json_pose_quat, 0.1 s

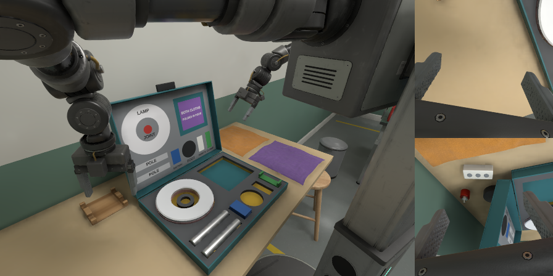R 545 -12 179, 2 56 -83, -97 -19 -15, 92. L 239 598 182, 0 0 -100, -41 -91 0, 100. Base. Camera -225 582 546, 77 -43 -47, -48 -88 2
{"right": {"position": [0.545, -0.012, 0.179], "rotation": [0.237, -0.751, 0.592, 0.171], "gripper": 0.092}, "left": {"position": [0.239, 0.598, 0.182], "rotation": [0.000, -0.978, 0.207, -0.001], "gripper": 0.100}, "base": [0.000, 0.000, 0.000]}

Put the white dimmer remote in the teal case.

{"right": {"position": [0.559, 0.016, 0.129], "rotation": [0.242, -0.694, 0.642, 0.218], "gripper": 0.088}}
